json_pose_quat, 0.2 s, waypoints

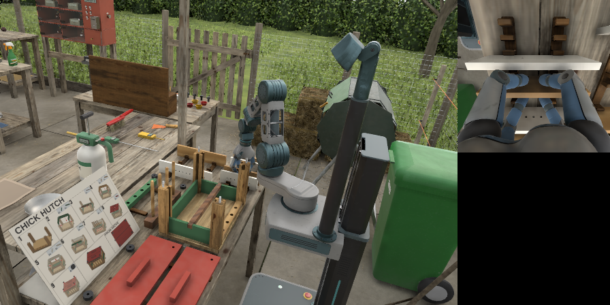R 387 -249 63, 0 0 -100, 71 -71 0, 36, tips 0 -27 157, 27 0 158, 0 28 157, -27 0 158. Base. Camera 4 1245 950, 26 -85 -45, -94 -33 8
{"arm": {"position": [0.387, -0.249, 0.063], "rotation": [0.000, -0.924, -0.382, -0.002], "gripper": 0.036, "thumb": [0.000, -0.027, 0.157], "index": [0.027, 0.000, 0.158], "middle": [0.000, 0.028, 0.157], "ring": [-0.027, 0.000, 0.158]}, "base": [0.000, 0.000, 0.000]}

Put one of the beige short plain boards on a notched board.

{"arm": {"position": [0.388, -0.250, 0.064], "gripper": 0.004, "thumb": [0.000, -0.010, 0.152], "index": [0.005, 0.000, 0.149], "middle": [0.000, 0.006, 0.150], "ring": [-0.004, 0.000, 0.149]}, "base": [0.001, 0.000, 0.000]}
